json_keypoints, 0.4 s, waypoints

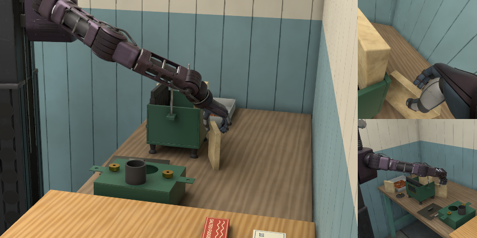R 614 -281 124, -3 25 -97, 97 25 3, 31, tips 13 18 104, 17 61 105, 4 60 105, -10 61 102, -23 63 91. Base. Camera 513 -1968 683, -1 95 -30, 100 2 3
{"arm": {"points": [617.9, -311.2, 240.2, 589.4, -287.8, 123.2, 638.3, -275.0, 124.8], "thumb": [12.9, 17.5, 104.3], "index": [17.3, 60.9, 105.5], "middle": [3.5, 60.4, 105.4], "ring": [-10.1, 61.0, 102.3], "little": [-23.1, 63.1, 91.5]}, "base": [0.0, 0.0, 0.000]}

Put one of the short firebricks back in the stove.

{"arm": {"points": [617.7, -311.1, 229.2, 590.6, -287.5, 112.2, 636.9, -275.4, 113.8], "thumb": [13.0, 20.2, 104.3], "index": [17.3, 57.8, 105.4], "middle": [3.5, 57.8, 105.4], "ring": [-10.1, 58.5, 102.3], "little": [-23.1, 60.1, 91.5]}, "base": [0.1, 0.0, 0.000]}
